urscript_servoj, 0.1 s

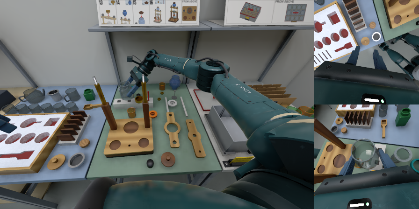R joints 85 21 -92 41 -43 73 -83, 627 -88 917, -3 74 -68, 100 4 0, 69. L joints 116 61 -101 107 -72 87 -9, 442 258 1027, 11 -16 -98, -82 -57 0, 40. Torso joints 337. Base. Head -23 42. Camera 106 -33 1271, 68 -29 -67, -39 -92 0
servoj([1.4914, 0.3721, -1.6083, 0.7165, -0.7469, 1.2787, -1.4411]) # right
rq_move(95) # right
servoj([2.0309, 1.0718, -1.7564, 1.8745, -1.2607, 1.5206, -0.1631]) # left
rq_move(162) # left
set_torso([0.337])
set_base([0.000, 0.000, 0.0000])
set_head([-0.4057, 0.7362])

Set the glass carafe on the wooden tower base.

servoj([1.4823, 0.4030, -1.6013, 0.8052, -0.7544, 1.3467, -1.5149]) # right
rq_move(118) # right
